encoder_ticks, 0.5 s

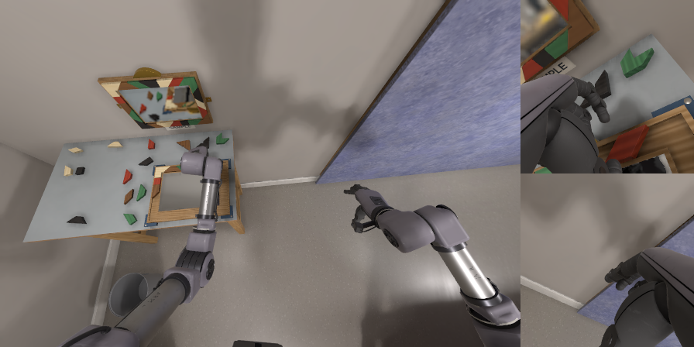R joints -7 56 128 -141 72 -148, 396 -305 140, 0 0 -100, 100 0 0, 96, tips 15 -12 123, 26 105 124, 5 106 125, -16 106 122, -40 102 103. L joints 19 -6 85 -20 -69 23, 586 270 39, 0 1 -100, -93 -36 -1, 27, tips 15 -17 108, 23 -74 110, 5 -43 71, -12 -41 61, -27 -39 56. Torso joints 529. Base. Head 4 65. Camera 220 4 759, 42 3 -91, 7 -100 0
1964,2690,3499,442,2864,368,96,15,-12,123,26,105,124,5,106,125,-16,106,122,-40,102,103,2259,1984,3014,1825,1265,2308,27,15,-17,108,23,-74,110,5,-43,71,-12,-41,61,-27,-39,56,529,0,0,2048,2092,2791

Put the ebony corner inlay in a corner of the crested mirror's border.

1966,2688,3499,442,2865,366,96,15,-12,123,26,105,124,5,106,125,-16,106,122,-40,102,103,2275,1995,2997,1836,1264,2308,26,15,-18,108,23,-74,110,5,-44,74,-11,-40,66,-27,-37,59,529,0,0,2048,2092,2791
